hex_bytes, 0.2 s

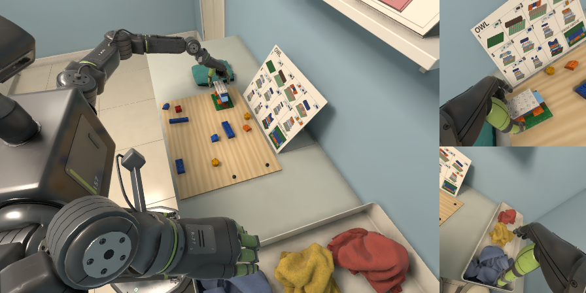R -21 406 86, 0 100 0, 99 0 16, 96, tips 15 -12 123, 21 106 124, 4 106 125, -13 107 122, -28 104 102. L -21 696 908, 4 99 -13, -97 1 -25, 50, tips 15 -2 125, 15 -91 126, 6 -44 74, -10 -40 66, -22 -40 59. Base. Camera 820, -2 80 60, 100 3 0

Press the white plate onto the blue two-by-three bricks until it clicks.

7FF7F97FE8008008000008008008008008008008008008008008008008008008008247217688B077180A79880080080080080080080080080080080080080B80D808800800800
